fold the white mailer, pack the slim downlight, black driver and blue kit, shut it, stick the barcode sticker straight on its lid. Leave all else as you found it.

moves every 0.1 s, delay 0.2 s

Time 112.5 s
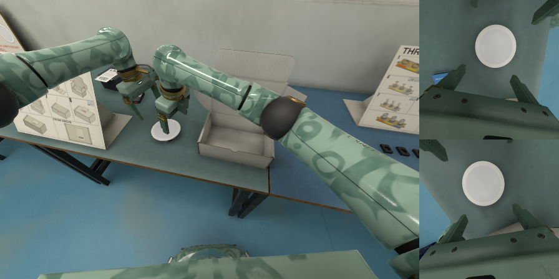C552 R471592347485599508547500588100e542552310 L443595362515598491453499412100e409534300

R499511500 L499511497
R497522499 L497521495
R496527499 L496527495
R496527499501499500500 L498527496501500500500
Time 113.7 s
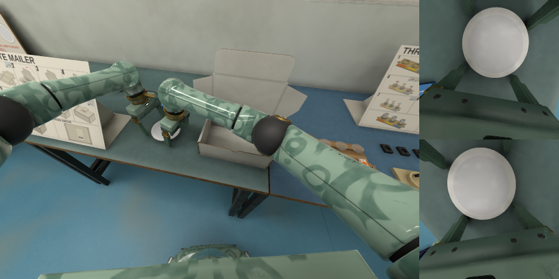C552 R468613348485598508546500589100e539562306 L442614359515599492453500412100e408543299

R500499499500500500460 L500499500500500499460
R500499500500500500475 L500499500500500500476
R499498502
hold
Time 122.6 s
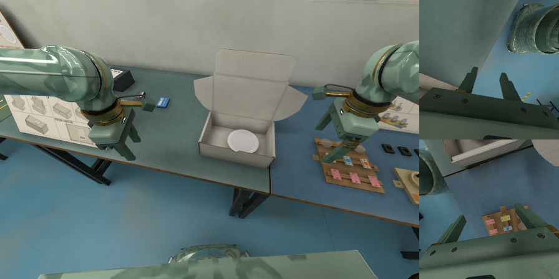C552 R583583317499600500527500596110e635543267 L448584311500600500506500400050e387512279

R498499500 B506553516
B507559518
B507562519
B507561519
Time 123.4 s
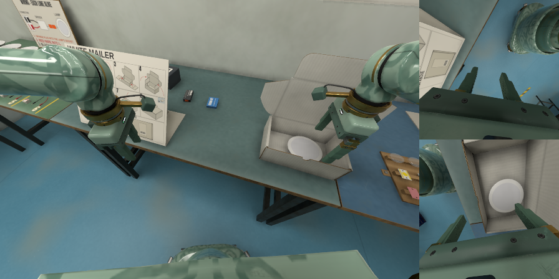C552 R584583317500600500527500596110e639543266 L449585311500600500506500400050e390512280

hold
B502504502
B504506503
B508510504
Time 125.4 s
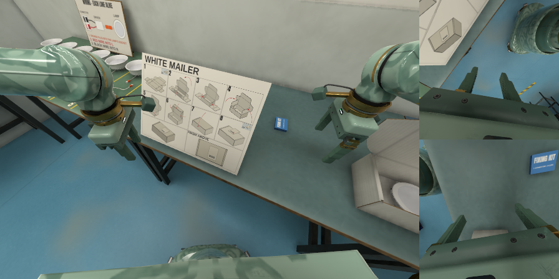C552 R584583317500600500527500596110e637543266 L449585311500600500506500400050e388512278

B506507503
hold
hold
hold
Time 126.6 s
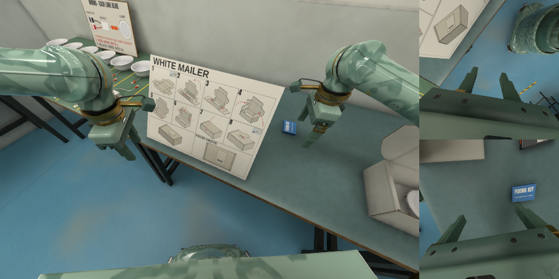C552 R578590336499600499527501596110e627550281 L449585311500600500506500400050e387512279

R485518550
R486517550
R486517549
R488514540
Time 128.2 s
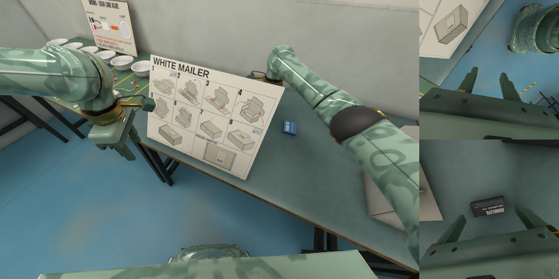C552 R558607377500600500527500596110e585558309 L449585311500600500506500400050e387512279

R498513500
hold
R501501500
R500500500
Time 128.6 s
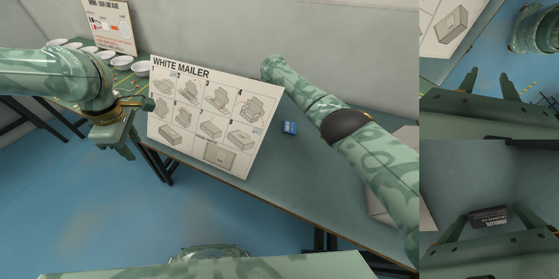C552 R556613378500600500527500596110e581560309 L449585311500600500506500400050e387512279

R500500500500500500460
R500499499500500500460
R500499499500500500460
R500500499500500500490
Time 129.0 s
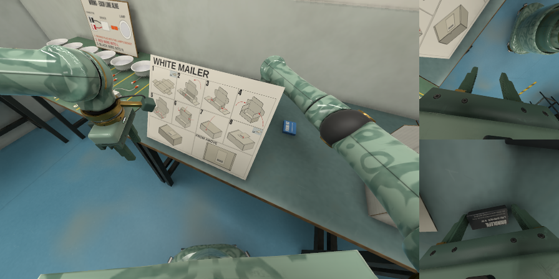C552 R557613378500600500527500596081e581560309 L449585311500600500506500400050e387512279

R500499500500500500490
R500499500500500500490
hold
hold
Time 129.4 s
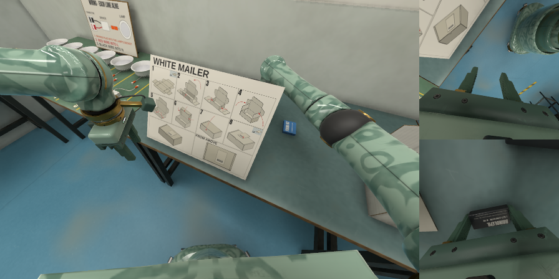C552 R557613378500600500527500596079e581560309 L449585311500600500506500400050e387512279

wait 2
R500490499
R500478499
R500466500
R500457500
R500450499500501500500
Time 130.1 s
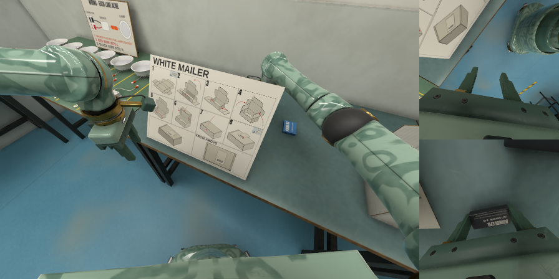C552 R556609378500600501527499596079e582559310 L449585311500600500506500400050e387512279

R501449497500502500500
R507455486500503500500
R514466473
R520482461499502500500
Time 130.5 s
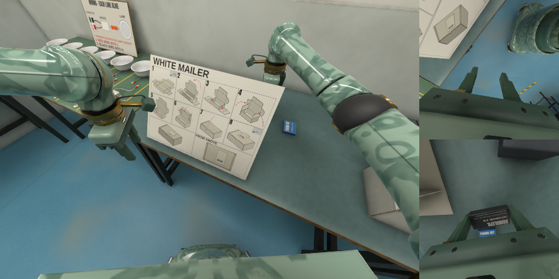C552 R557590378500600501528499596079e584550311 L449585311500600500506500400050e387512279

R523495454498502500500
R523502451498502501500
R524503451498502501500
R524503451498502500500e540501466
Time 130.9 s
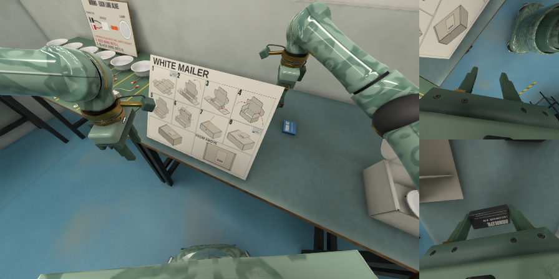C552 R564580363501600502531498595079e602548304 L449585311500600500506500400050e387512279

R523503451498502500500
R523503451499503500500
R524502452
R524502452498502501500
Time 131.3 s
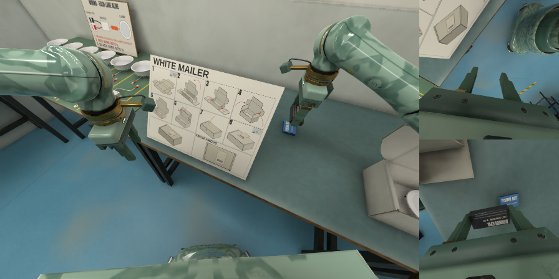C552 R574582343500600502534498594079e620548290 L449585311500600500506500400050e387512279

R524502451498502501500
R524502452499502500500
R526502453499502500500
R531502457499503500500
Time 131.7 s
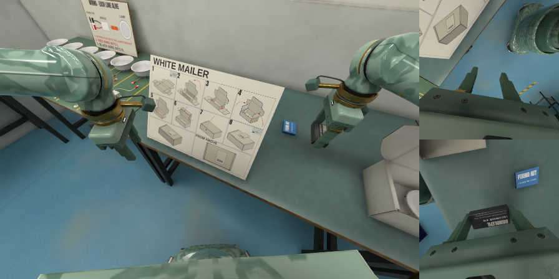C552 R585583323500600501537499593079e634544271 L449585311500600500506500400050e387512279

R537503461
R542503466499502501500
R544502470499502501500
R546502472500502500500
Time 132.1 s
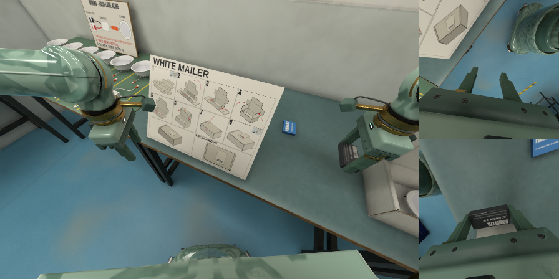C552 R598585305501600501540499592079e641533246 L449585311500600500506500400050e387512279

R545502473500503499500
R545502473e490487461
R544502474500502500500e490494465
R537502478500502500500
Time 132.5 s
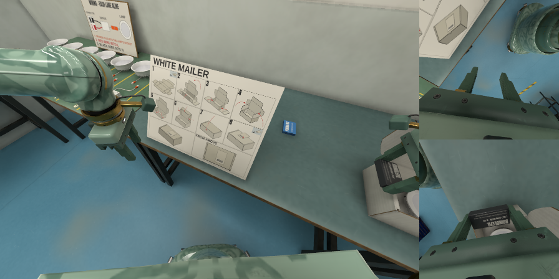C552 R617586293500600501543499590079e639520224 L449585311500600500506500400050e387512279

R527501484500502500500
R515500491
R505500497
hold
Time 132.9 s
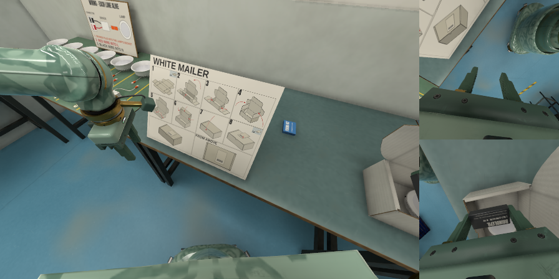C552 R633587284499600501545499589079e636517212 L449585311500600500506500400050e387512279

hold
hold
hold
R502511506
R505524512499501499500
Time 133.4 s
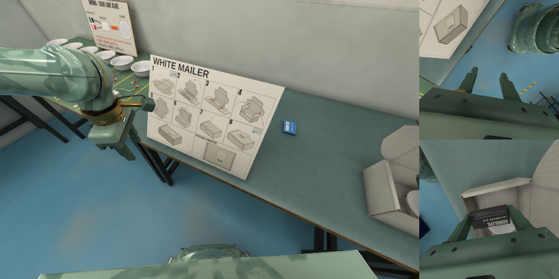C552 R635587283500600501545499589079e635517211 L449585311500600500506500400050e387512279

R504531509
R502533504
R500533499e504511507
R500531498
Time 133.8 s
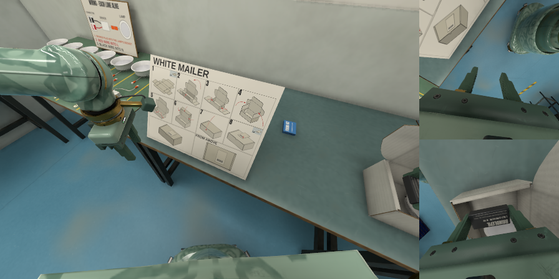C552 R636596286500600499546500589079e638520217 L449585311500600500506500400050e387512279

R500525499
R500519499
R500512500
R500508499500500500513
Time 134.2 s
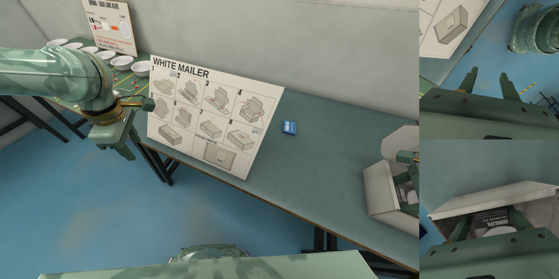C552 R636609287500600500546500589079e639524221 L449585311500600500506500400050e387512279

hold
hold
hold
hold
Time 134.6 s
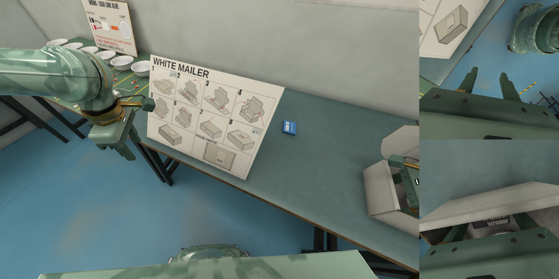C552 R636613287500600500546500589092e640525222 L449585311500600500506500400050e387512279

R500500500
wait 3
R500482500
R500465500
R500456500e495491486
R499455500e496494488
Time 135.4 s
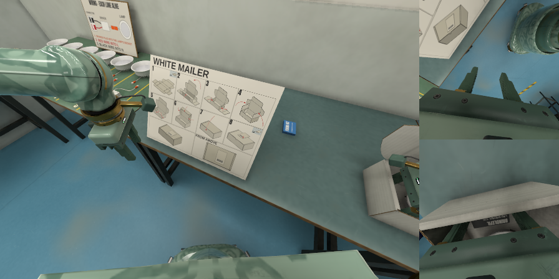C552 R636611287500600500546500589092e639524221 L449585311500600500506500400050e387512279

R498455502
R497455503500501500500
R488458507503507501500
R479462512507514503503
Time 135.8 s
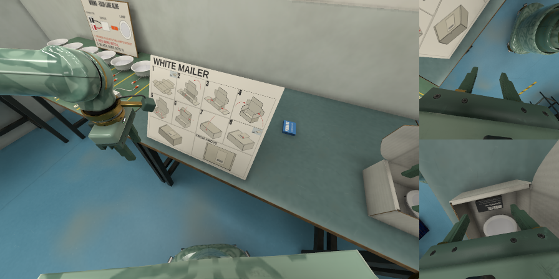C552 R636592287500600500546500589092e638520216 L449585311500600500506500400050e387512279

R471470516508517503500
R465475519509517503500e500498504
R462479521509517504500
R463480522509517504500
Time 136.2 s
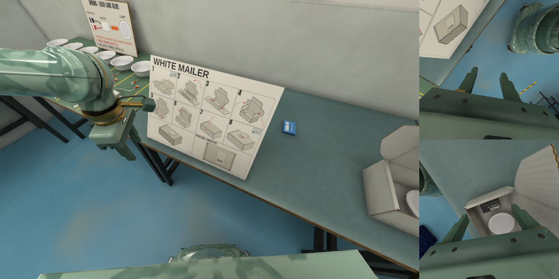C552 R628576292499600508560494580095e636516215 L449585311500600500506500400050e387512280

R464484524509517503500
R466490528510517503500
R472501534510516504500e509514532
R478510538509517504500
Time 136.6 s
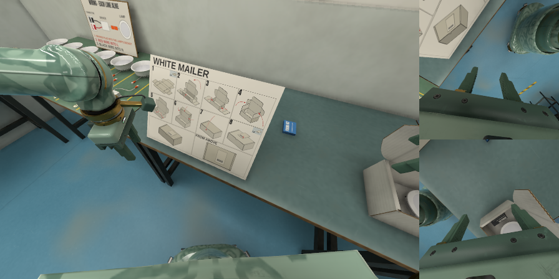C552 R612567301498598521579488561095e637515220 L449585311500600500506500400050e387512279

R483517540509517503500
R486520540510517503500
R487521540510516503500
R488521540510516503500
